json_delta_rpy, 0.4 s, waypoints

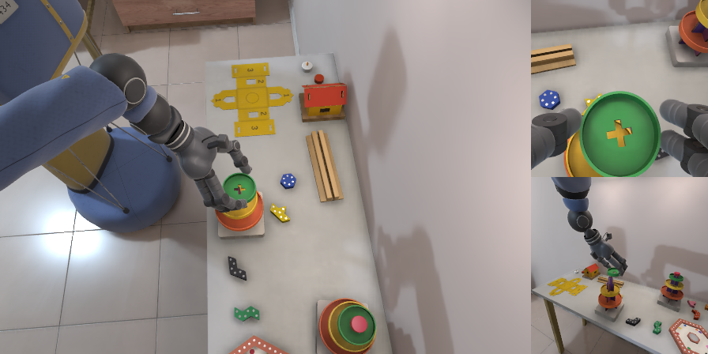R 780 -294 267, 59 -5 -81, 4 -100 8, 69, tips 0 -45 177, 15 45 178, -15 48 178. Base. Camera 930 -605 1038, -11 40 -91, 97 24 -2

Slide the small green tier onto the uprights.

{"arm": {"position": {"x": -16.3, "y": 11.8, "z": -13.2}, "rotation": {"roll": 0.0, "pitch": 0.4, "yaw": 0.0}, "grip": 0.43, "thumb": {"thumb_x": 0.0, "thumb_y": 3.0, "thumb_z": 0.0}, "index": {"index_x": 0.0, "index_y": 0.0, "index_z": -0.1}, "middle": {"middle_x": 0.0, "middle_y": -1.6, "middle_z": -0.2}}, "base": {"forward": -0.1, "left": 0.9, "turn_left": 0.0}}
